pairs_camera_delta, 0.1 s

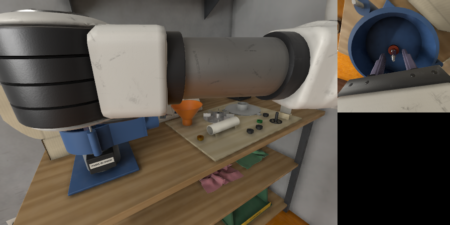R -249 39 511, 9 93 36, 28 -37 88, 45. Base. Camera 362, -9 -93 -36

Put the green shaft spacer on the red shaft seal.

position x=-1 y=-37 z=-14 rotation rx=-0.1 ry=+0.1 rz=-0.3 grip=-3 | base forward=+0 left=+0 turn_left=+0.0
